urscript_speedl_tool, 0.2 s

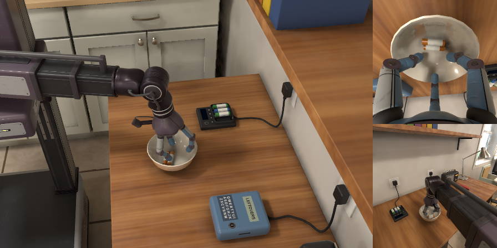R -32 920 854, 21 98 -3, 58 -10 81, 55, tips 0 -35 146, 30 17 147, -32 18 147. Camera 976, 0 69 72, 100 0 0

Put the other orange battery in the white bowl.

speedl(in_tool([-0.019, 0.011, -0.100, -0.02, -0.03, 0.00]), a=5)
rq_move(157)
set_thumb([0.000, 0.000, 0.000])
set_index([0.000, 0.000, 0.000])
set_middle([0.005, -0.005, -0.006])
